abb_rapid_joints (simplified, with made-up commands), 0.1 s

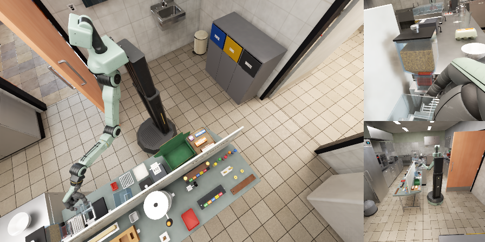R joints -29 34 82 -2 -61 61, 757 418 278, 19 67 -71, 96 -28 0, 32, tips 19 21 148, 19 90 150, 8 54 76, -14 51 67. Torso joints 711. Base. Camera 167 831 1353, -26 -33 -91, -73 68 -4
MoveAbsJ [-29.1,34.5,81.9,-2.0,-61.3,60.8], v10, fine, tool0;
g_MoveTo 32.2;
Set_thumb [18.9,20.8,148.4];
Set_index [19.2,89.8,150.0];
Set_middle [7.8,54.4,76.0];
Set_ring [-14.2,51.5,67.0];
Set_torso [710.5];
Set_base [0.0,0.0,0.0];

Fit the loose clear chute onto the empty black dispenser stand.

MoveAbsJ [-27.9,39.1,69.5,1.8,-52.9,56.8], v500, fine, tool0;
g_MoveTo 17.1;
Set_thumb [20.4,41.7,144.5];
Set_index [22.8,68.5,145.8];
Set_middle [7.8,54.5,76.0];
Set_ring [-14.2,51.5,66.9];
